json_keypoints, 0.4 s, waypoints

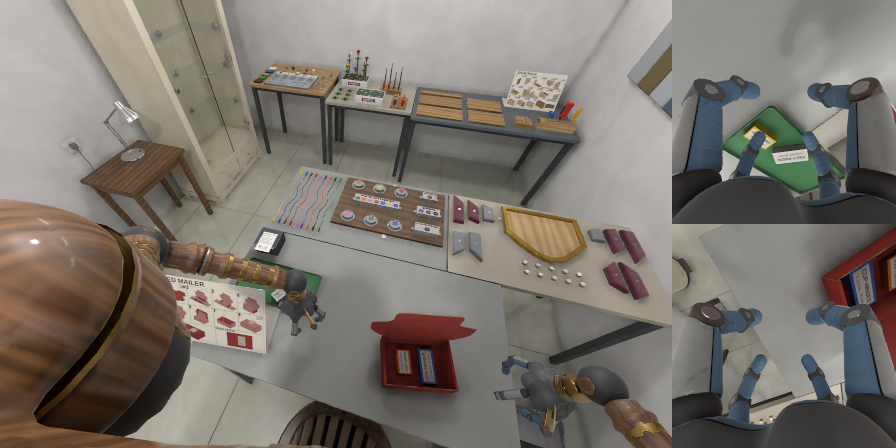R 422 -451 178, 4 13 -99, 86 49 10, 90, tips 0 -55 179, 54 0 178, 0 55 179, -54 0 179. L 423 296 91, 0 0 -100, -99 -16 0, 95, tips 0 57 178, 58 0 178, 0 -58 179, -58 0 179. Base. Camera 106 27 1131, 60 23 -77, 36 -93 0
{"right": {"points": [417.1, -466.8, 297.2, 374.8, -477.8, 172.8, 469.6, -423.8, 184.0], "thumb": [0.0, -54.6, 178.7], "index": [54.4, -0.4, 178.5], "middle": [0.3, 54.7, 178.8], "ring": [-54.4, 0.1, 178.7]}, "left": {"points": [422.9, 295.3, 210.8, 365.6, 286.4, 90.9, 479.5, 304.7, 90.7], "thumb": [0.0, 57.3, 178.4], "index": [58.0, 0.4, 178.4], "middle": [0.3, -57.7, 178.7], "ring": [-58.1, 0.1, 178.6]}, "base": [0.0, 0.0, 0.000]}

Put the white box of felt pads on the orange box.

{"right": {"points": [417.9, -466.9, 297.0, 375.4, -477.9, 172.6, 470.3, -423.8, 183.8], "thumb": [0.0, -54.7, 178.7], "index": [54.7, -0.4, 178.5], "middle": [0.3, 54.8, 178.7], "ring": [-54.5, 0.1, 178.7]}, "left": {"points": [504.6, 432.9, 202.4, 450.0, 414.2, 82.5, 558.7, 451.8, 82.3], "thumb": [0.0, 57.1, 178.4], "middle": [0.3, -57.4, 178.7], "ring": [-58.2, 0.2, 178.6]}, "base": [-0.1, -0.1, 0.000]}
